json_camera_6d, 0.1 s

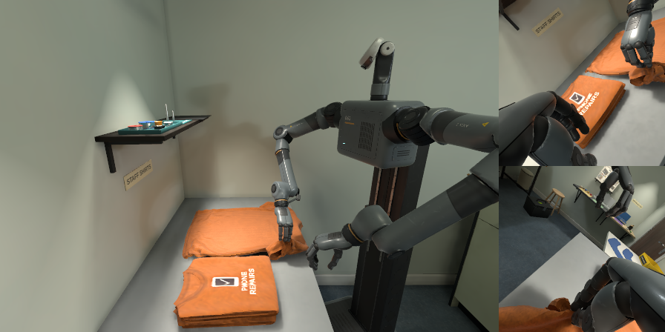R 167 321 1033, 1 98 21, 2 21 -98, 0, tips 16 37 123, 24 50 125, 6 50 125, -13 48 121. L 236 310 743, -6 94 33, 93 17 -31, 28, tips 17 -24 124, 26 -69 125, 6 -69 125, -15 -69 121. Base. Camera 722, -2 -96 -29
{"right": {"position": [0.167, 0.321, 1.033], "rotation": [1.000, -0.019, 0.019, 0.022, 0.208, -0.978], "gripper": 0.000, "thumb": [0.016, 0.037, 0.123], "index": [0.024, 0.050, 0.125], "middle": [0.006, 0.050, 0.125], "ring": [-0.013, 0.048, 0.121]}, "left": {"position": [0.236, 0.310, 0.743], "rotation": [0.353, -0.287, 0.891, 0.934, 0.172, -0.315], "gripper": 0.028, "thumb": [0.017, -0.024, 0.124], "index": [0.026, -0.069, 0.125], "middle": [0.006, -0.069, 0.125], "ring": [-0.015, -0.069, 0.121]}, "base": [0.000, 0.000, 0.000]}

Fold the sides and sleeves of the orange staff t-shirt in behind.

{"right": {"position": [0.166, 0.303, 1.045], "rotation": [1.000, -0.020, 0.018, 0.021, 0.177, -0.984], "gripper": 0.000, "thumb": [0.020, 0.065, 0.111], "index": [0.023, 0.034, 0.118], "middle": [0.006, 0.042, 0.121], "ring": [-0.013, 0.049, 0.121]}, "left": {"position": [0.237, 0.310, 0.743], "rotation": [0.353, -0.287, 0.891, 0.934, 0.171, -0.314], "gripper": 0.028, "thumb": [0.016, -0.024, 0.123], "index": [0.025, -0.069, 0.124], "middle": [0.006, -0.069, 0.125], "ring": [-0.014, -0.069, 0.121]}, "base": [0.000, 0.000, 0.000]}
